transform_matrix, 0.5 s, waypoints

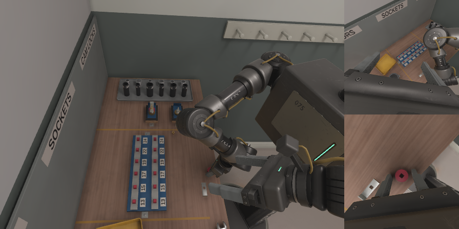R 287 -133 15, 15 -22 -96, -83 -55 0, 52. L 472 63 515, 47 -63 -62, -88 -40 -26, 110. Base. Camera 689 191 935, -29 -58 -76, -93 36 7
right matrix: 0.534 -0.833 0.147 0.287 -0.803 -0.554 -0.221 -0.133 0.265 -0.001 -0.964 0.015; gripper: 0.052
left matrix: 0.084 -0.881 0.467 0.472 -0.672 -0.396 -0.626 0.063 0.736 -0.261 -0.625 0.515; gripper: 0.110
base: 0.000 0.000 0.000

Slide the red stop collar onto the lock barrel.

right matrix: 0.533 -0.833 0.148 0.288 -0.803 -0.553 -0.221 -0.134 0.265 -0.001 -0.964 0.016; gripper: 0.000
left matrix: 0.084 -0.881 0.466 0.472 -0.672 -0.395 -0.626 0.063 0.736 -0.261 -0.625 0.515
